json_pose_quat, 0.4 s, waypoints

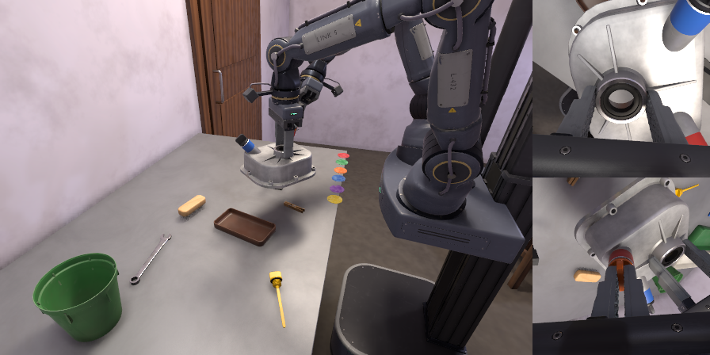R 448 134 259, 16 62 -77, -55 70 46, 5. L 439 250 232, 0 0 -100, 63 -77 0, 49. Camera 232 884 532, 32 -80 -50, -93 -37 -1
{"right": {"position": [0.448, 0.134, 0.259], "rotation": [0.168, -0.248, 0.906, 0.298], "gripper": 0.005}, "left": {"position": [0.439, 0.250, 0.232], "rotation": [0.002, -0.942, -0.337, 0.001], "gripper": 0.049}}

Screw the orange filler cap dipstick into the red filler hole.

{"right": {"position": [0.448, 0.134, 0.258], "rotation": [0.023, 0.167, 0.925, 0.342], "gripper": 0.000}, "left": {"position": [0.439, 0.250, 0.235], "rotation": [-0.001, -0.941, -0.339, 0.000], "gripper": 0.039}}
